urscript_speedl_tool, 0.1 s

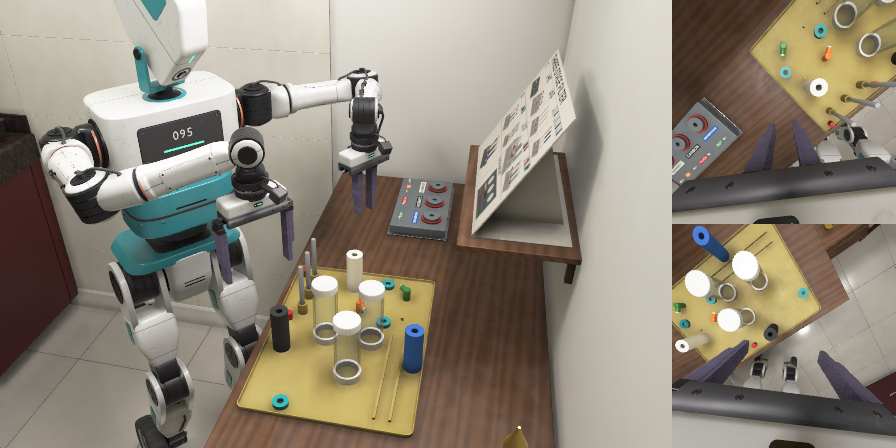R -167 733 1027, 0 100 0, -82 0 -58, 128. L 61 800 1368, 1 100 0, -75 1 -66, 30. Base. Camera 985, -1 53 85, 100 1 0

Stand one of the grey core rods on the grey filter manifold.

speedl(in_tool([0.000, 0.000, 0.000, 0.00, 0.00, 0.00]), a=5) # right
rq_move(0) # right
speedl(in_tool([-0.040, 0.233, -0.041, 0.00, 0.00, 0.00]), a=5) # left
rq_move(195) # left
set_base([0.000, 0.000, 0.00])
